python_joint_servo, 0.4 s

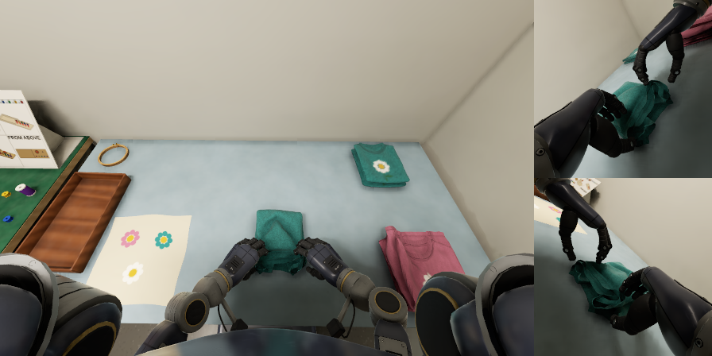R joints 16 -53 6 123 70 -56 -88, 238 -111 52, 24 29 -92, 77 53 37, 44, tips 15 17 124, 21 76 125, 4 76 126, -12 76 121, -28 79 109. L joints -15 -51 -10 122 37 -20 -46, 236 27 52, 24 -30 -92, -76 53 -37, 45, tips 15 -17 124, 21 -77 126, 4 -77 125, -12 -77 122, -27 -79 109. Torso joints 629. Base. Head 0 55. Camera 102 0 680, 57 0 -82, 0 -100 0
right.servo_j([0.278, -0.918, 0.106, 2.141, 1.228, -0.976, -1.527])
right.gripper.move(0.044)
right.move_thumb(0.015, 0.017, 0.124)
right.move_index(0.021, 0.076, 0.125)
right.move_middle(0.004, 0.076, 0.126)
right.move_ring(-0.012, 0.076, 0.121)
right.move_little(-0.028, 0.079, 0.109)
left.servo_j([-0.269, -0.891, -0.177, 2.131, 0.653, -0.341, -0.805])
left.gripper.move(0.045)
left.move_thumb(0.015, -0.017, 0.124)
left.move_index(0.021, -0.077, 0.126)
left.move_middle(0.004, -0.077, 0.125)
left.move_ring(-0.012, -0.077, 0.122)
left.move_little(-0.027, -0.079, 0.109)
torso.move(0.629)
base.move(0.000, 0.000, 0.000)
head.move(0.001, 0.960)

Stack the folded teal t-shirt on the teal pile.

right.servo_j([0.262, -0.873, 0.144, 2.309, 1.043, -1.096, -1.249])
right.gripper.move(0.045)
right.move_index(0.021, 0.076, 0.126)
right.move_middle(0.004, 0.077, 0.126)
right.move_ring(-0.013, 0.076, 0.121)
right.move_little(-0.027, 0.078, 0.110)
left.servo_j([-0.087, -0.898, -0.202, 2.308, 0.515, -0.643, -0.735])
left.gripper.move(0.044)
left.move_thumb(0.015, -0.018, 0.124)
left.move_index(0.021, -0.076, 0.125)
left.move_ring(-0.012, -0.077, 0.121)
